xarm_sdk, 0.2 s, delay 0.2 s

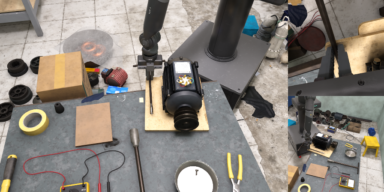R 535 -158 31, 5 4 -100, -61 79 0, 10. Camera 1180 293 871, -50 -38 -78, -59 81 -1
arm.set_servo_cartesian([535.0, -158.3, 31.5, -179.9, 3.8, -142.6])
arm.set_gripper_position(77)

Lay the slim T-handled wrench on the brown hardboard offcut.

arm.set_servo_cartesian([546.9, -175.8, 88.1, -179.6, 4.4, -142.7])
arm.set_gripper_position(0)
